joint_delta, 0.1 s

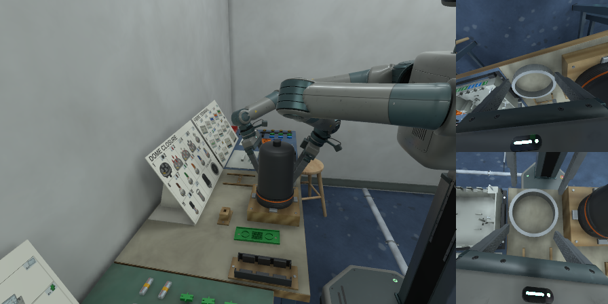R joints 78 31 -94 77 -77 93 -126, 588 -198 63, -42 6 -91, 14 99 0, 122. L joints 92 -14 -117 108 -121 76 123, 454 -179 63, 42 -7 -91, 15 99 0, 122. Torso joints 739. Base. Camera 522 797 601, 21 -89 -41, -98 -21 -4

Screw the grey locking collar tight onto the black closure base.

R480503499489493476518500 L481510475500465476478500 B500500500
